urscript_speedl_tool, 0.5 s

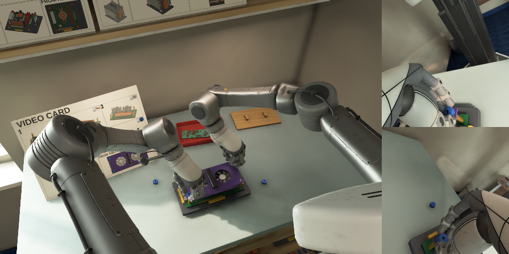R 117 829 641, 0 100 -1, 79 0 -62, 12, tips 16 38 133, 25 65 135, 6 66 135, -11 47 60. L -33 830 510, 0 100 0, -79 0 62, 13, tips 16 -36 134, 26 -65 135, 7 -66 135, -11 -47 60. Base. Camera 1734, -2 72 70, 100 3 0

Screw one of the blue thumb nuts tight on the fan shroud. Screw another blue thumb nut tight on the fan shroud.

speedl(in_tool([-0.004, 0.001, -0.002, 0.00, 0.01, -1.45]), a=5) # right
rq_move(198) # right
set_thumb([-0.003, -0.014, 0.000]) # right
set_index([0.000, 0.011, 0.000]) # right
set_middle([0.000, 0.013, 0.002]) # right
set_ring([0.000, -0.005, 0.016]) # right
speedl(in_tool([0.004, -0.002, -0.002, 0.00, -0.01, -1.45]), a=5) # left
rq_move(204) # left
set_thumb([-0.003, 0.010, 0.001]) # left
set_index([0.000, -0.011, 0.000]) # left
set_middle([0.000, -0.008, 0.000]) # left
set_ring([0.000, 0.002, 0.007]) # left
set_base([0.000, 0.000, 0.000])
